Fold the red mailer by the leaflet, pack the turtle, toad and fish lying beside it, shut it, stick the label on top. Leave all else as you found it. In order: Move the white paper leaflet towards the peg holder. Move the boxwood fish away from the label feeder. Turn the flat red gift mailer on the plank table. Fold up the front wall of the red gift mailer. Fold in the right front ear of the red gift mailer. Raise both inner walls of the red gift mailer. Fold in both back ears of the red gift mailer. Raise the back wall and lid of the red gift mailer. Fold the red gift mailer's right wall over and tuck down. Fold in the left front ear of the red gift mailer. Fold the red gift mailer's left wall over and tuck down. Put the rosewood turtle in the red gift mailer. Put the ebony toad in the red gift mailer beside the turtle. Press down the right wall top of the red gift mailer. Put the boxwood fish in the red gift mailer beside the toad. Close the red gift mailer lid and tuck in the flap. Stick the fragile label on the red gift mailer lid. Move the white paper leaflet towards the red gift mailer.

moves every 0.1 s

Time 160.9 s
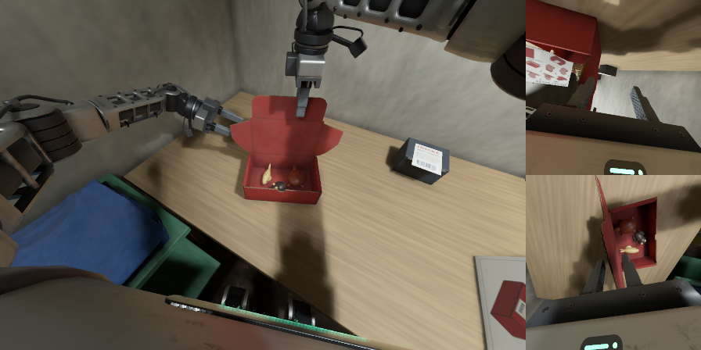C552 R523562350500600500493500400016e570510295 L482588366590542493507500600065e410544304 E510552

R500500500500500500484 L500499496
L500500495
R500500500 L499500495
R500502500 L499500492
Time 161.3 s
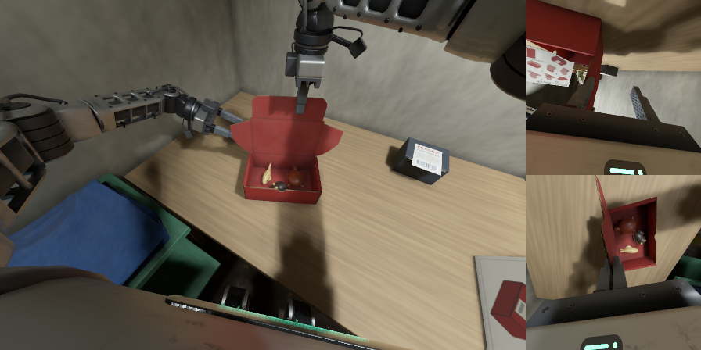C552 R523562350500600500493500400002e570510296 L482587364590542493507500600065e408543303 E510552

R500504500 L500500488
L502500485
L504500483
L508501483
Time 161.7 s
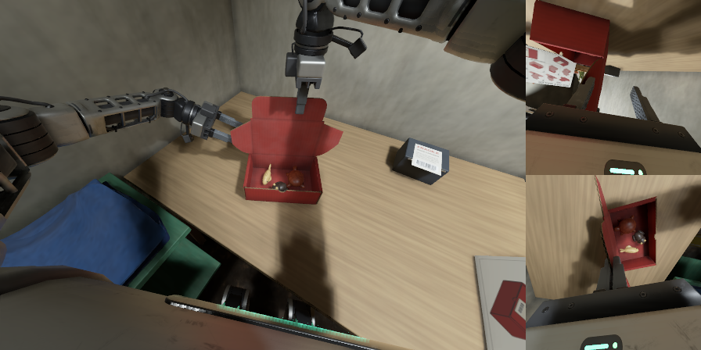C552 R523562350500600500494500400002e570511296 L483587358590542494507500600065e403543300 E510552

L512501484
L515501486
L516501487
L518501490
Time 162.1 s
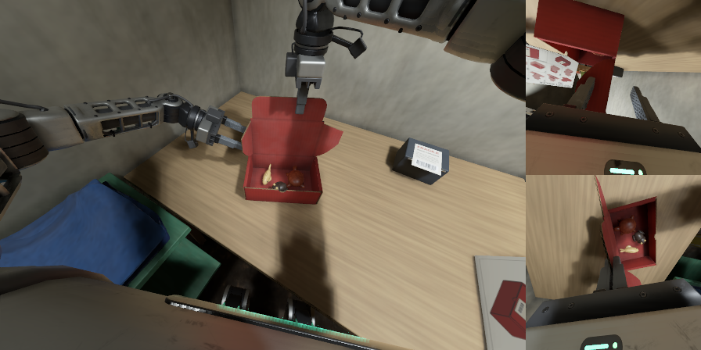C552 R523562350500600500494500400002e570511296 L489587352590542493507500600065e401543299 E510552

L519500494
L519500500
L517500504
L516500503
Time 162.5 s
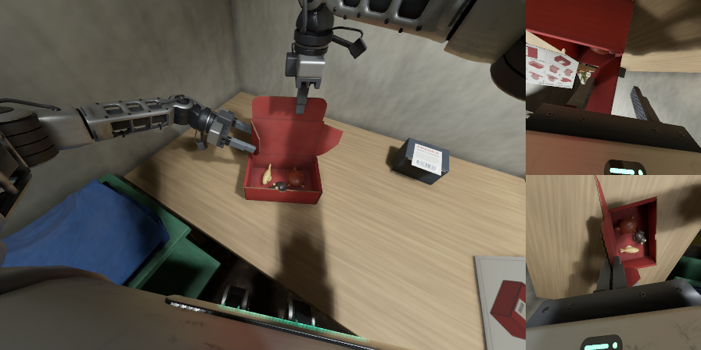C552 R523562350500600500493500400002e570511296 L496588351590542493508500600065e404544301 E510552

L514500501
L509500500
hold
hold
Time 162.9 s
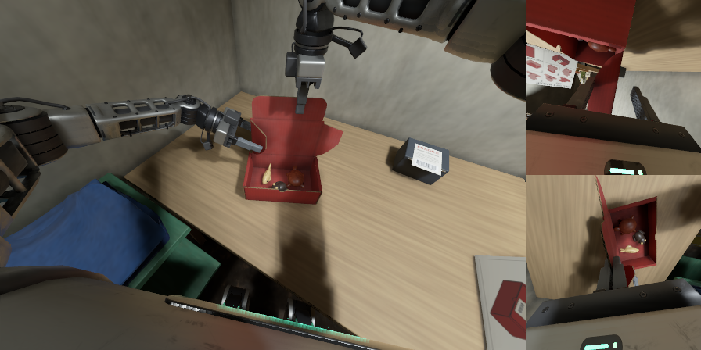C552 R523562350500600500493500400002e570511296 L500588351590542493508500600065e406544302 E510552

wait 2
L500500500500500500460
L500500499500500500460
L500500499500500500460
L499501501500499500471
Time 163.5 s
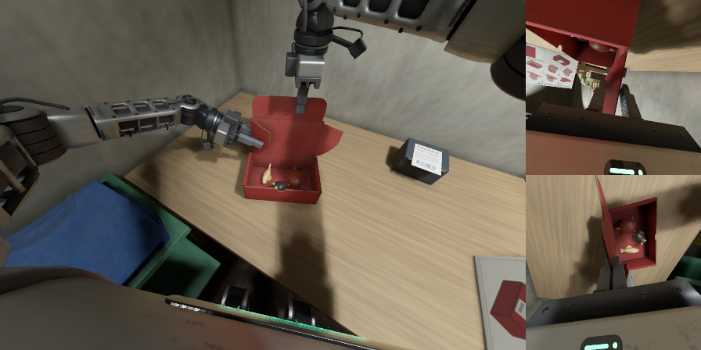C552 R523562350500600500492500400002e570511296 L500587351590542493508500600023e406544302 E510552

hold
hold
L500501501
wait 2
R501502501500501500540
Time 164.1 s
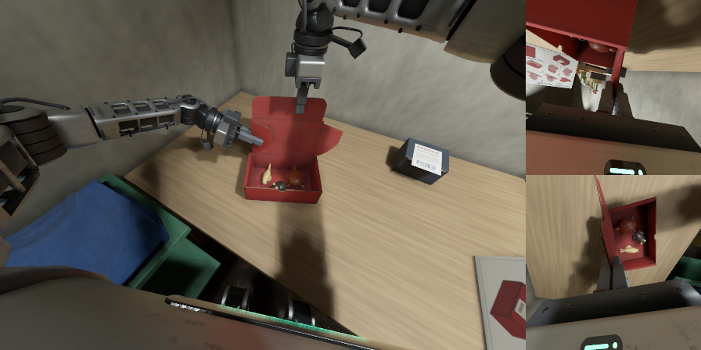C552 R523562350500600500493500400002e570511296 L500587351590542493508500600006e406544302 E510552

R501501501500501500540
R501500501500501500540
R500497501500500500520
R499484500
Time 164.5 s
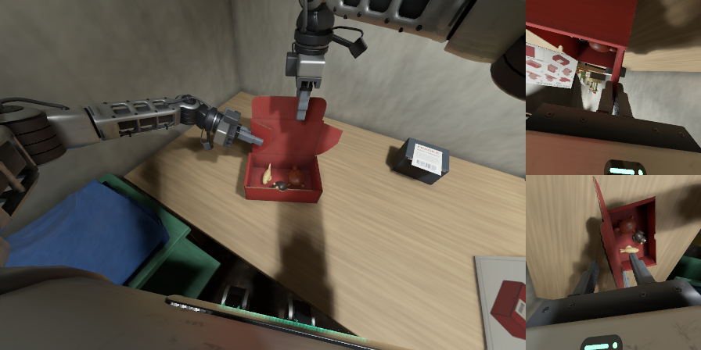C552 R523562350500600500493500400055e570510296 L500587351590542493508500600006e405544302 E510552

R500472501500500501500
R507468504500500504500
R516473508500500508500
R526490512501500513500
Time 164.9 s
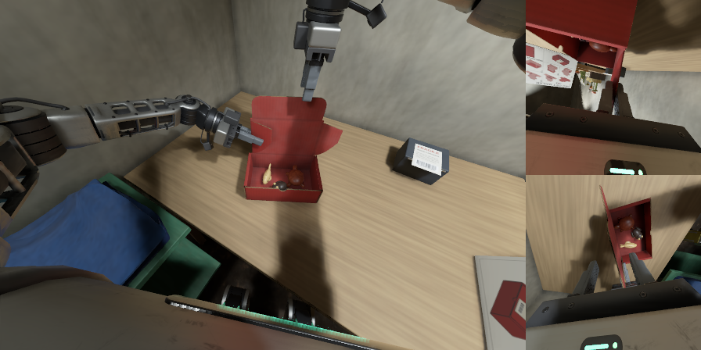C552 R527549352494600500493500400055e571506294 L500587351591542493508500600006e406544302 E510552

R532506516502500517500
R535514517501500518500
R534515516501500518500
R529519513502500519500
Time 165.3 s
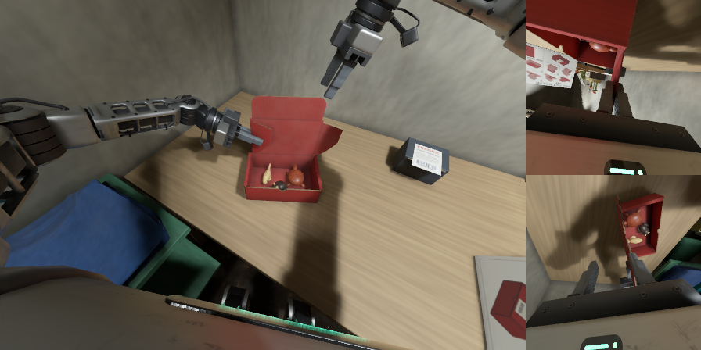C552 R541553359468595502493499400055e585514292 L500587351591542493508500600006e405544302 E510552

R523525509502501519500
R516532504502501518500
R511538500502500518500
R508541497502500519500
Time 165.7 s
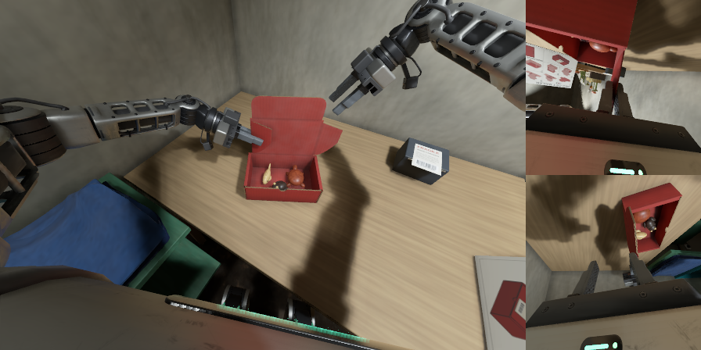C552 R549567361443582504493500400055e595528289 L500587351591542493508500600006e405544302 E510552

R507540496501500518500
R506535497501500516500
R505528496501500513500
R502516489501500507500
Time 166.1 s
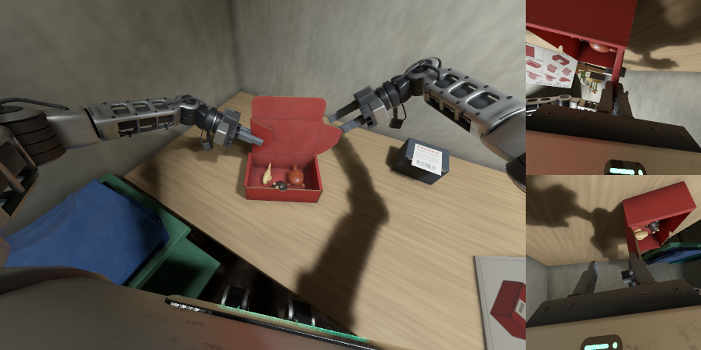C552 R551581360424565506493500400055e598541285 L500587351591542493508500600006e405544302 E510552

R499509482
R494506479e521501483
R491506478
R487501481
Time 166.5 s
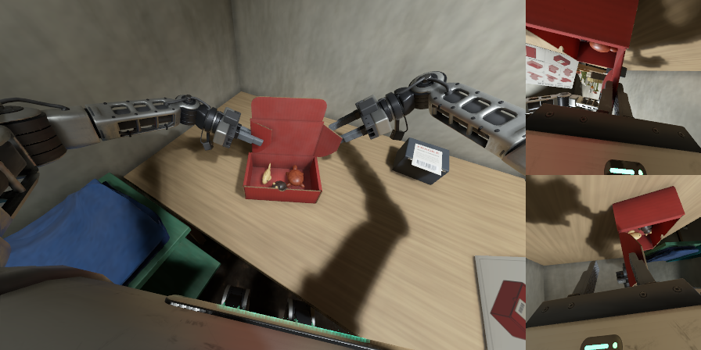C552 R550583352423564506492500400055e606543278 L500587351591542492509499600006e405544302 E510552

R483501483
R480501486
R478501488
R477500493
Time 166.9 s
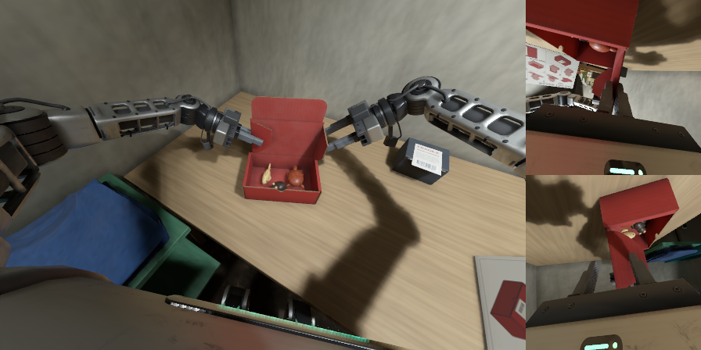C552 R543583346423564506492500400055e609544275 L500587351591542492509500600006e406544302 E510552

R476500499
R478500507
R482500512
R486500515
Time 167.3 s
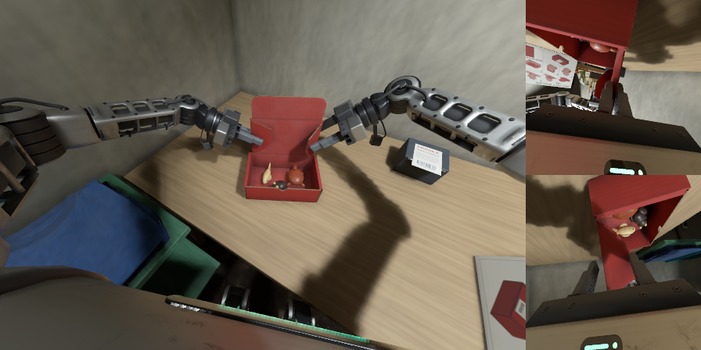C552 R534583348423564505493500400055e605544279 L500587351591542493507500600006e405544302 E510552

R489500515
R493500514
R495500512
R498500508
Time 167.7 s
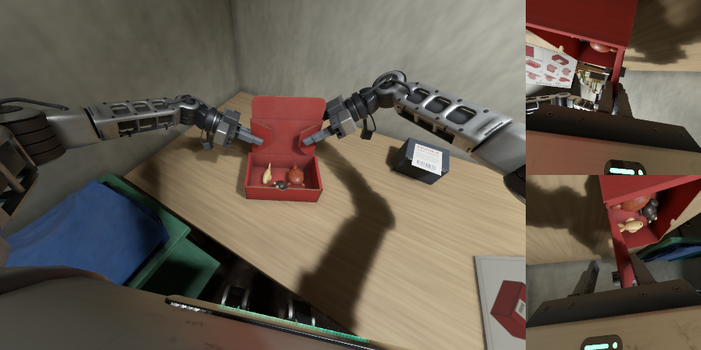C552 R530583354423564505493500400055e599544284 L500587351591542494507500600006e405544302 E510552

R500500502
R504500492
R508500484
R515500480
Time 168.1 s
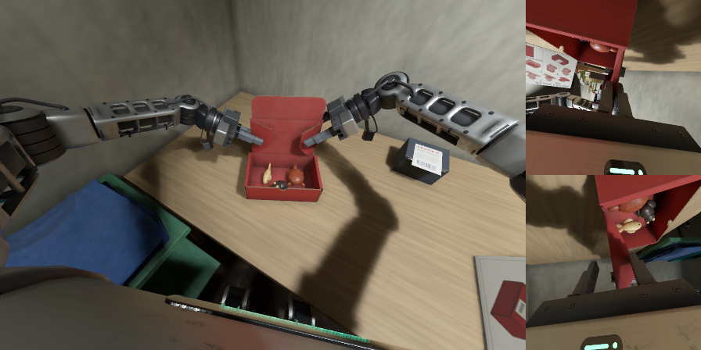C552 R531583351424564506493500400055e602544281 L500587351591542494507500600006e405544302 E510552

R520500480
R525500486
R525500493
R516500498
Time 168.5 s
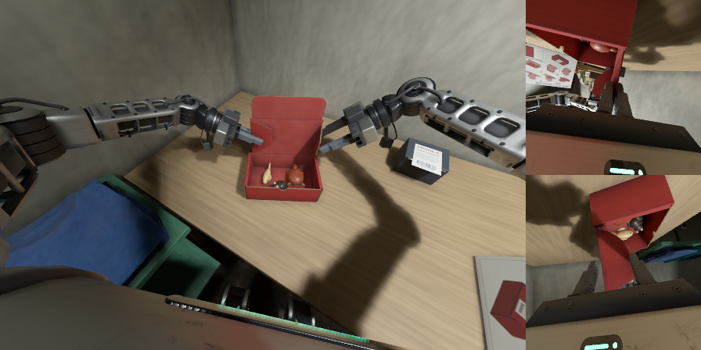C552 R541583345423564506492500400055e610544274 L500587351591542494507500600006e405544302 E510552

hold
hold
hold
R500500500
R501499501500500499500
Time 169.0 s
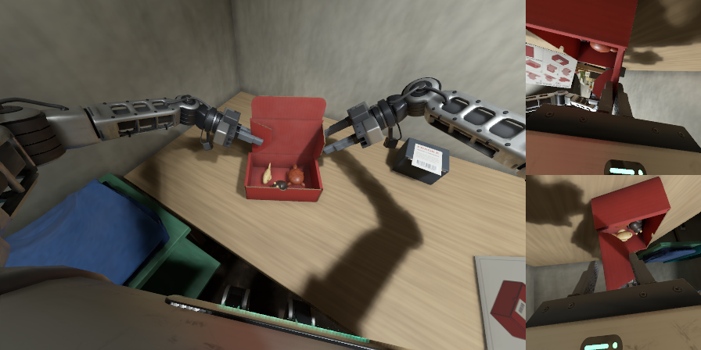C552 R543583345423564506493500400055e610544274 L500587351591542494507500600006e405544302 E510552

R506491506500500496500
R512481513499500491500
R515473517499500487500
R514470519499501484500
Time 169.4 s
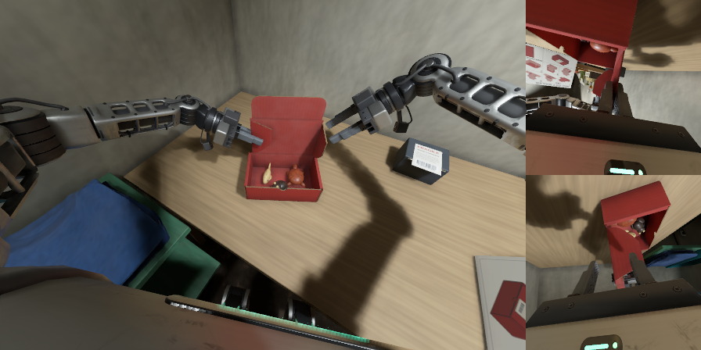C552 R547576349432573505493500400055e608537278 L500587351591542494507500600006e405544302 E510552

R505473518501501483500
R494478516503502483500
R487482514504503483500e482472514
R484483513504503484500
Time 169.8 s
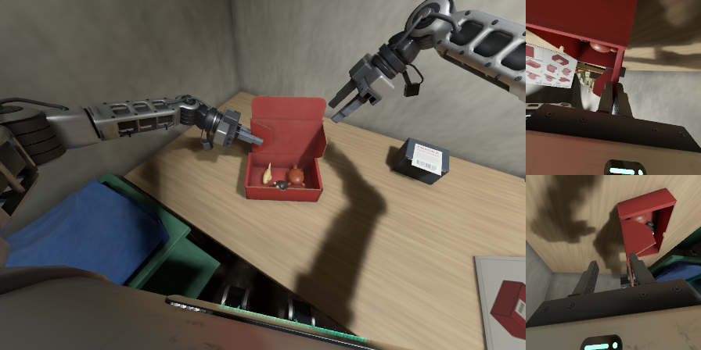C552 R546566357453588510490506401055e600525285 L500588351591542493507500600006e405544302 E510552

R482483513504502484500
R482483513504502483500
R477484511504502483500
R468485509504502485500
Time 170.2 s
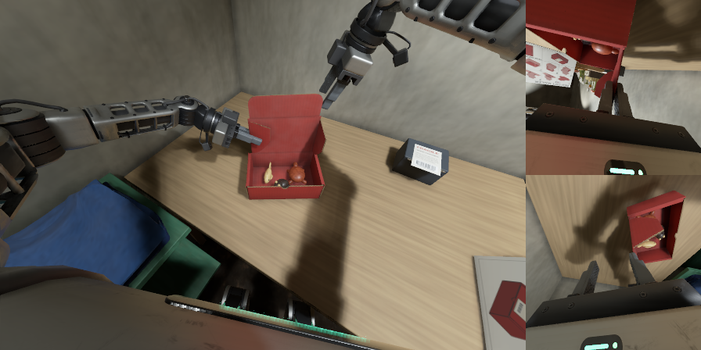C552 R540560361474595516490513401055e588515291 L499587351591541494507500600006e405544301 E510552

R457489505503501487500
R449494502502501489500
R455499501501501489500
R469496499501501491500
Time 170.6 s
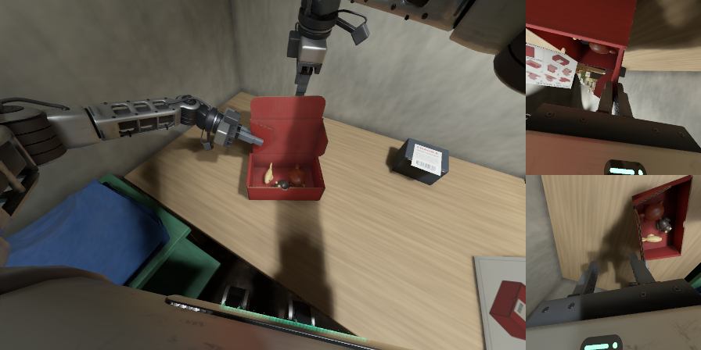C552 R521555363497598520492520402055e567509296 L500588351590542493508500600006e405544302 E510552

R481498487
R492502475500500499500
R498506473
R497510477
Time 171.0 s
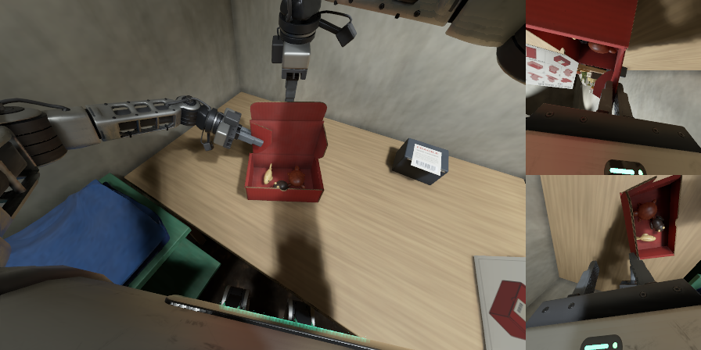C552 R516555355502598522493522403054e568507295 L500588350590542492509498600006e405544302 E510552

R496515481
R497520485
R497524489
R497525493
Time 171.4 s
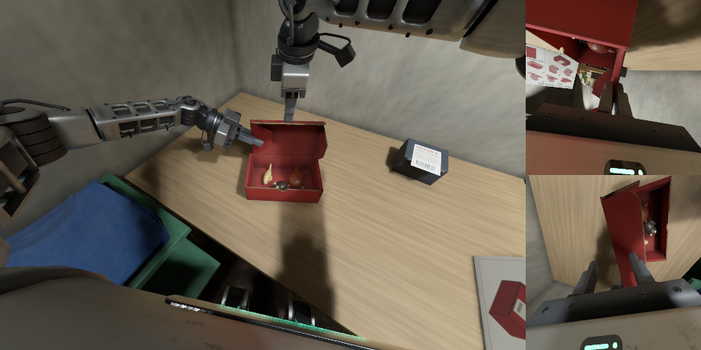C552 R516562348502598521493521402055e573508295 L500588351591542493509499600006e405544302 E510552

R497524498
R498523502
R498519505
R498515506
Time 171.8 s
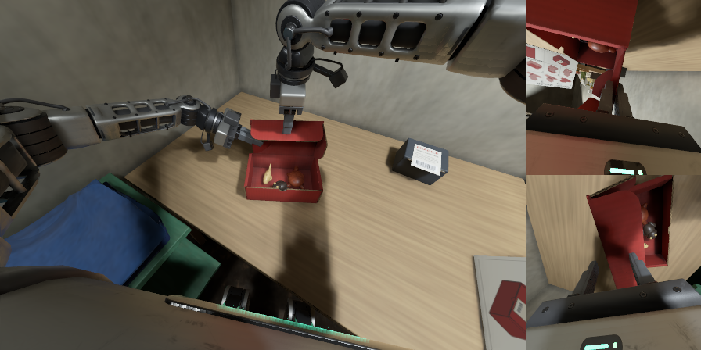C552 R516570348502598520493521402055e573512295 L500588351590542493508499600006e405544302 E510552

R499510504
R499505502
R499497498e499494499
R498489495
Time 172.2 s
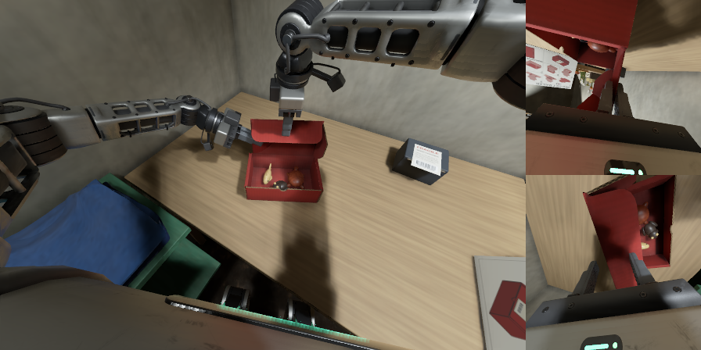C552 R516570349502598520493520402055e573512295 L500588351590542493508499600006e405544302 E510552

R499482497
R500478500
R500476506
R500477510
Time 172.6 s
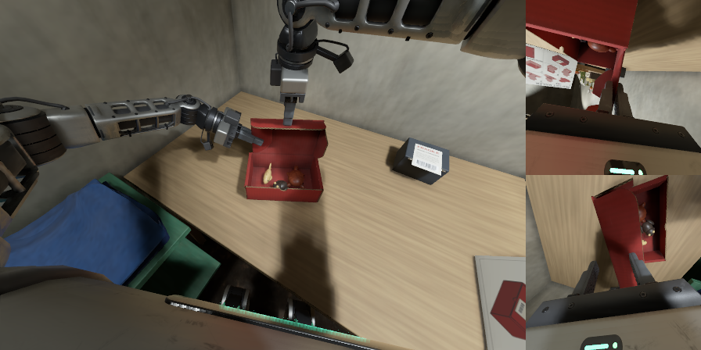C552 R516561349501598520493520402055e573507294 L500587351590542493508500600006e405544302 E510552

R500486507
hold
R500499501
hold
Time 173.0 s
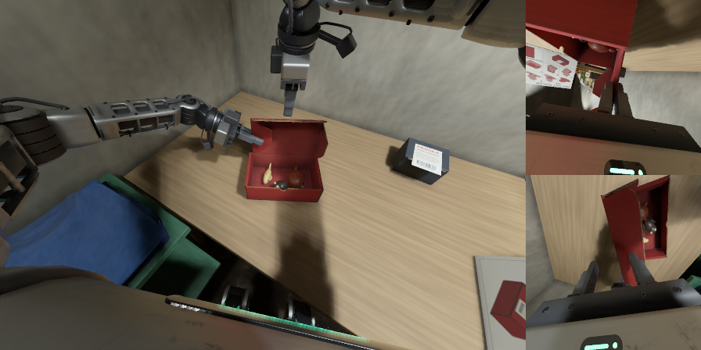C552 R516557350501598520493520402055e571506294 L500587351590542493508500600006e405544302 E510552

R500500500
hold
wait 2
R496501500 L499501502499498500534
R492501500499500500500 L497500503499497500500
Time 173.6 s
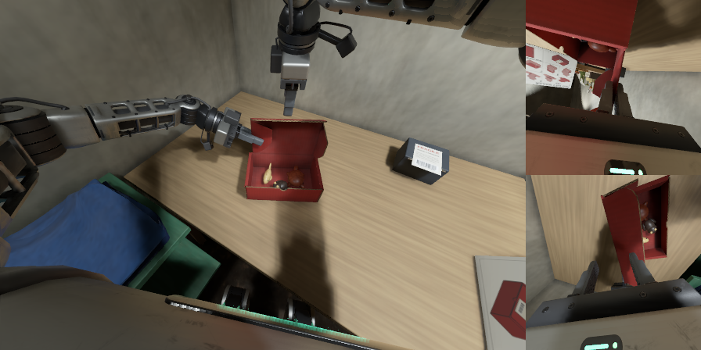C552 R515557350501598521493521402055e571506294 L500588351590542494507500600018e405544302 E510552

R488502499498499500500 L486499504500498500500
R487502499 L475498505e489495493
R486502499499499500500 L466499508500501499500e490495494
R486502499498499500500 L465503513500503498500e497502497
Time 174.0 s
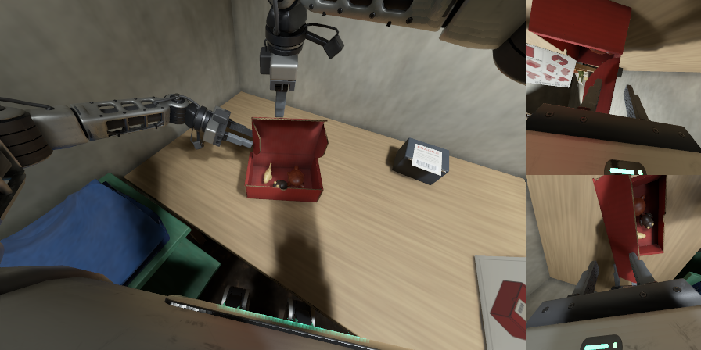C552 R510558350501598518494518402055e566507295 L490587353591542495506500600040e402542299 E510552

R488502499 L480512519500505498500
R490501499 L497519524500507497500
R492501499499500501500 L511523520500508497500
R492501499 L525526511499505498500
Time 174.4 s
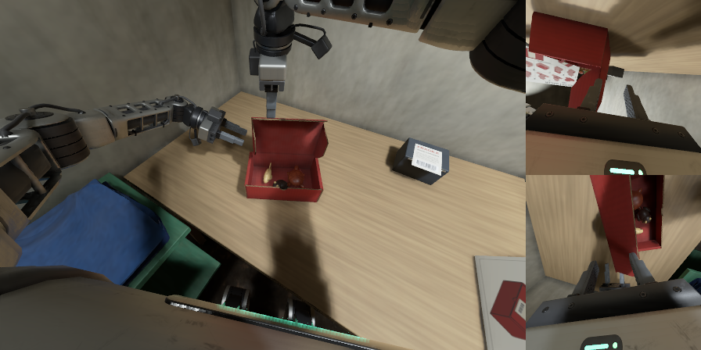C552 R505559349501599516495516401055e561507296 L486594362591538486515500599040e414549305 E510552

R493504496499499500500 L534526504
R496509489 L536524499500500500500
R498514483 L530519496
R499516479 L520513492
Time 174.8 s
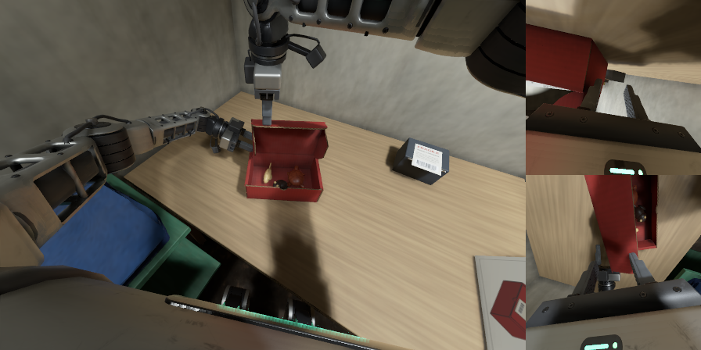C552 R503561346501599515496516401055e562508296 L499604362591537484517500599040e428556308 E510552

R499518476 L511507492
R498520475
R498524476 L500500499
R499527478
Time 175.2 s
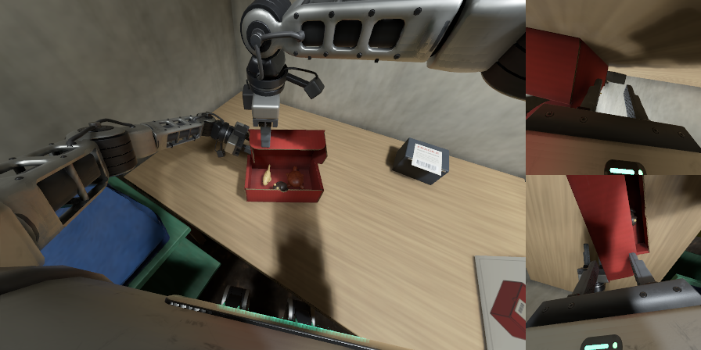C552 R502571335501599516495516401055e567510296 L504606360591537484517500599040e427557308 E510552

R499527483
R500526488
R500521493
R500515495
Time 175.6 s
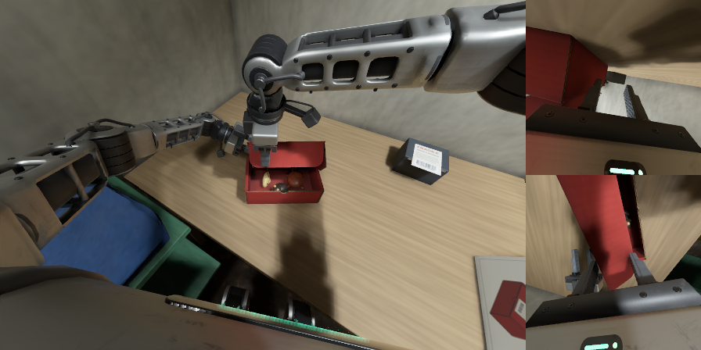C552 R502580329500599517496517402056e569514297 L503606360591537484517500599040e427557308 E510552

hold
R500502501499500500497
R500501501499500500509
hold
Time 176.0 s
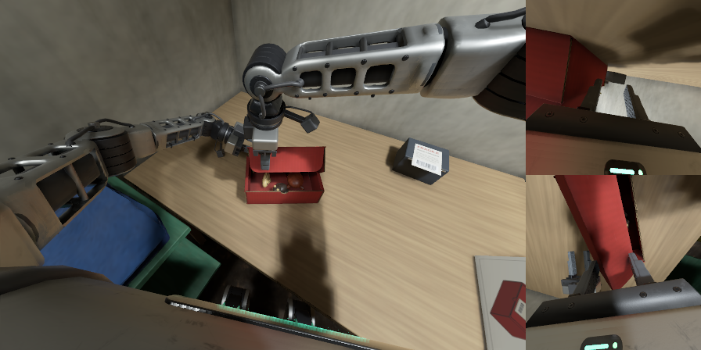C552 R502582329501599515496515401054e569515297 L503606360591537484517500599040e427557308 E510552

hold
hold
R500503499500499500500 L499501498500499500500
R500506497500498500500 L497501495500497500500
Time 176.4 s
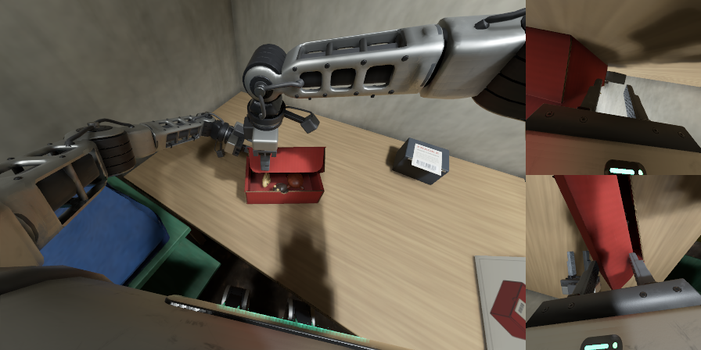C552 R502582328500599515496515401055e569515297 L503606360591537485516500599040e426557308 E510552

R500507495500497500500 L496500494500496500500
R500508495500497500500 L496500494500496500500
R500508495500497500500 L497500495500497500500
R500508496500497500500 L497500497500498500500
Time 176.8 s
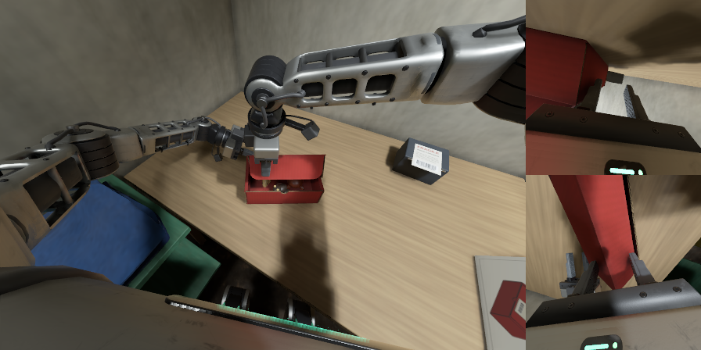C552 R502585326500599516501516401055e570516297 L502606357592538490511500599040e419556305 E510552

R500505498
hold
L500500500
hold
R500501501
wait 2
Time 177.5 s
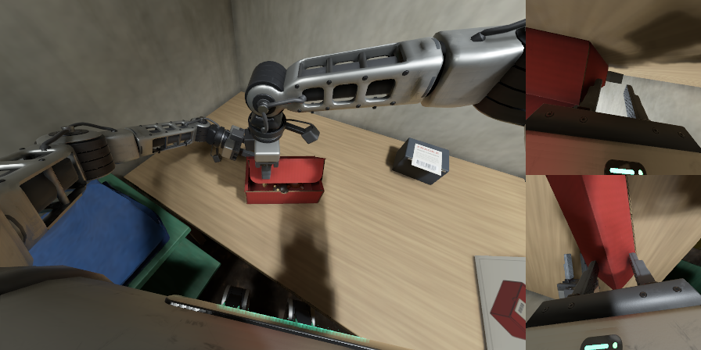C552 R502586325500599516502516401055e570516297 L501606357592538491510500600040e418556304 E510552

R500507501
R500513501
R500515501503501500500
R500513501506501500500
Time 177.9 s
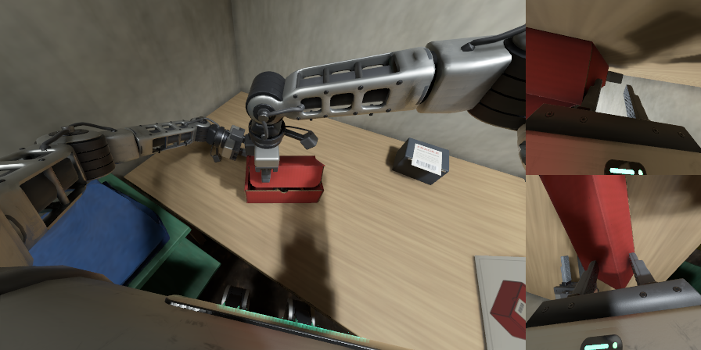C552 R502589325500599516502516401055e570518297 L501606357592538491510500600040e418556305 E510552

R501511501508500500500
R501510500507500500500
R501509500502500500500
R500510499496500500500
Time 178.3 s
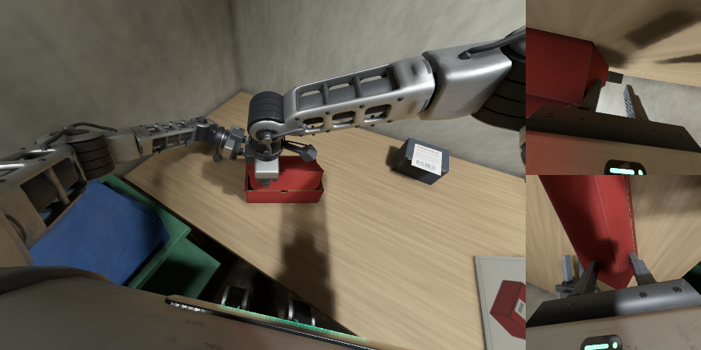C552 R502593324499597526501526403056e571518297 L501606357592538491510500600040e418556305 E510552

R500512498490500500500
R501514497485500500500
R501518496484500500500
R501521496484500499500
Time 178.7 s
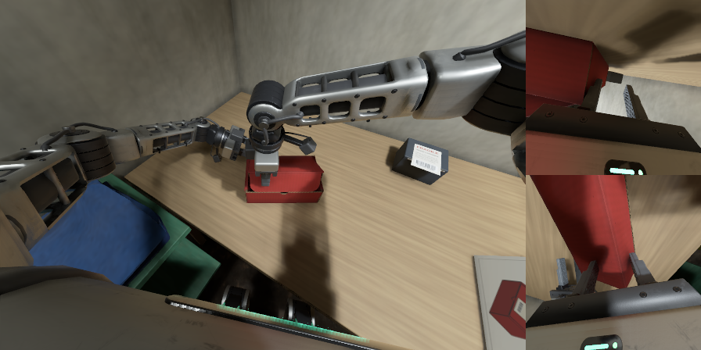C552 R502592324499599514501514401055e570520298 L501606357592538491510500600039e418557305 E510552

R501525495486499499500
R500502501503500500500 L500501501
hold
hold
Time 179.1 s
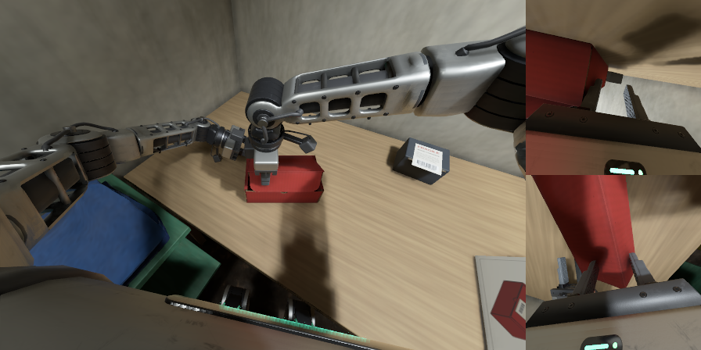C552 R502592324500599515501515401055e570519297 L501606357592538491510500600040e418556304 E510552

hold
hold
R500497502500500500500 L500500500
R500494503
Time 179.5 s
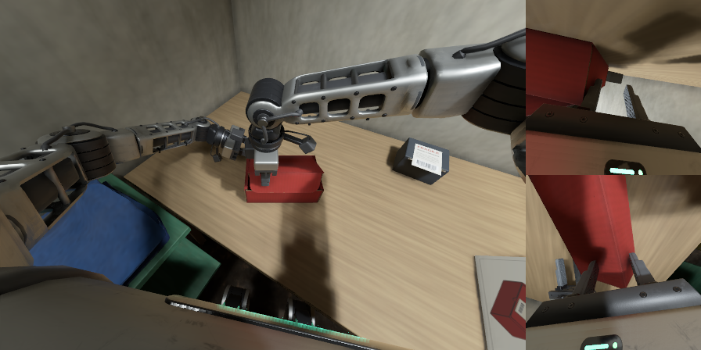C552 R502592324499599514501514401055e570519297 L501606357592538491510500600040e418556305 E510552

R500493505501500500500
R500495506
R500497506
R500499504501500500500
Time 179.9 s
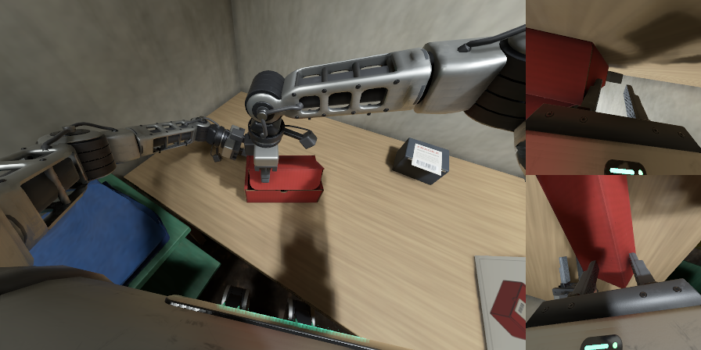C552 R502590325499599514501514401055e570518297 L501606357592538491510500600040e418556305 E510552

hold
hold
hold
R500500505502500500500
R500500507
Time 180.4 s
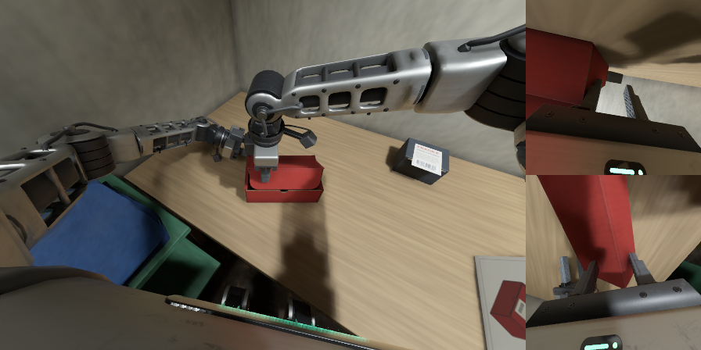C552 R502590325499599514501514401055e570518297 L501606357592538491510500600040e418556305 E510552

R500500508502500500500
R500502508502500500500
R500505506
R500508504502500500500
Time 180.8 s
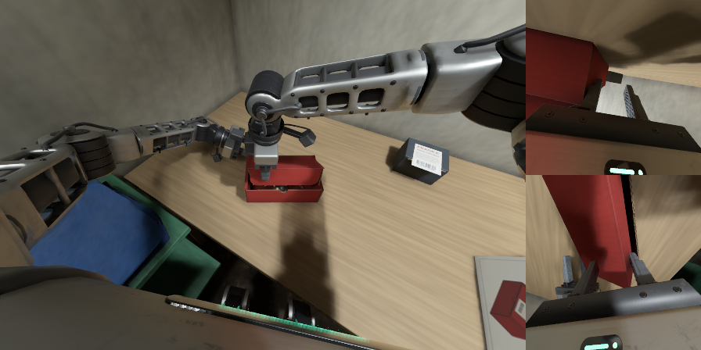C552 R502590327499599516501516401055e569519297 L501606357592538491510500600039e418556305 E510552

R500510502503500500500
R500510501504500500500
R500506502
hold
